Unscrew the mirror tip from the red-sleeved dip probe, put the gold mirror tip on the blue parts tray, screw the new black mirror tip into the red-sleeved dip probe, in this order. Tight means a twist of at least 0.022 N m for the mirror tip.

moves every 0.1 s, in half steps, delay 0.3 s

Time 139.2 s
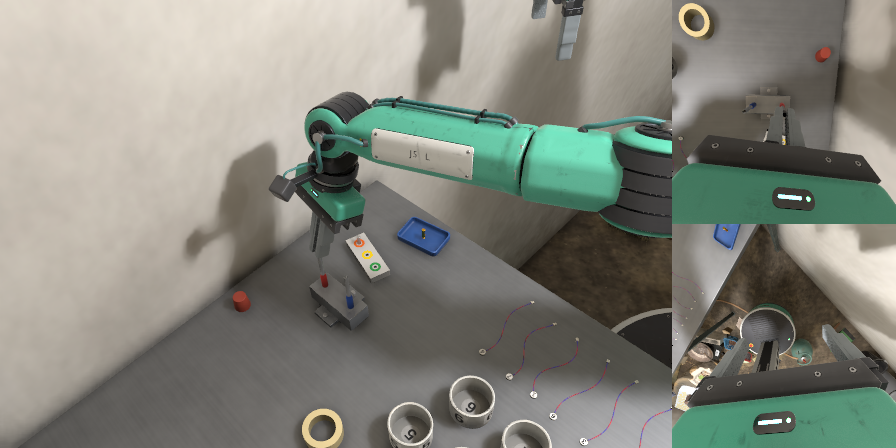C548 R566634458501600499493501600110e618560534 L473678398474596487454500589005e567614357

L505498498499608502500
L504496500497606501500
L505498498497602501500
L505498498499596502500
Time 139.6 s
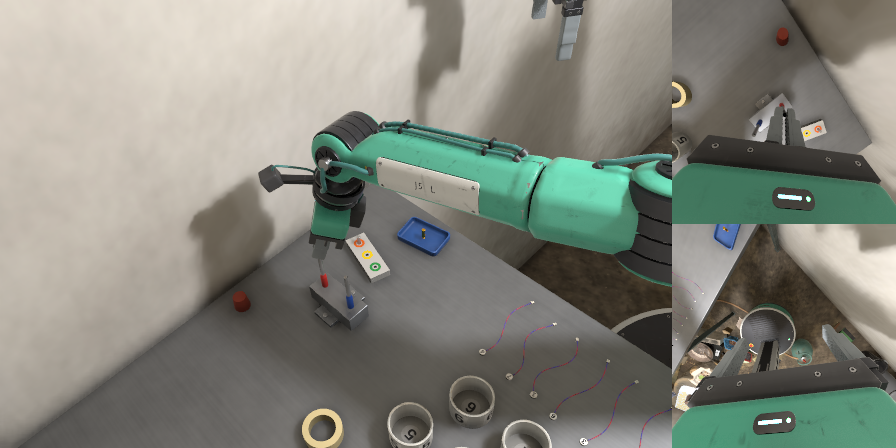C548 R565634458501600499493501600110e618560534 L473678398472596509530499595005e566613341

L505498498499580502500
L505498498499558502500
L505500498499530502500
L505500498500510500500
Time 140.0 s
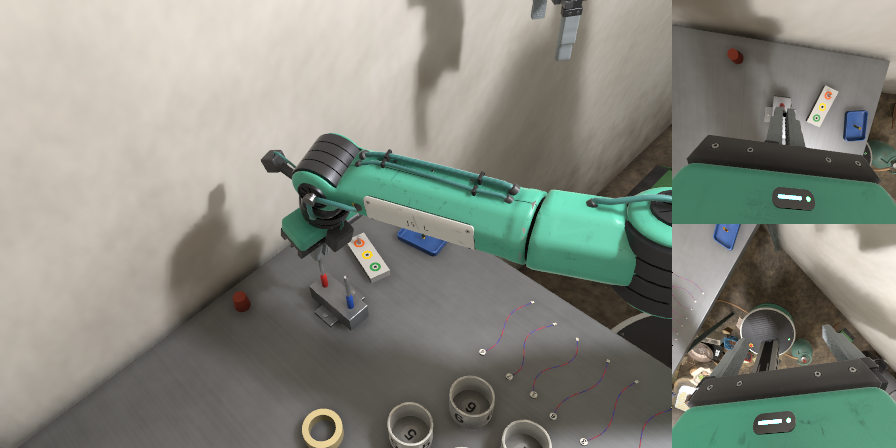C548 R565634458501600499493501600110e618560534 L473678398485596525585499552005e566620342

hold
hold
L505500498500498500510
hold
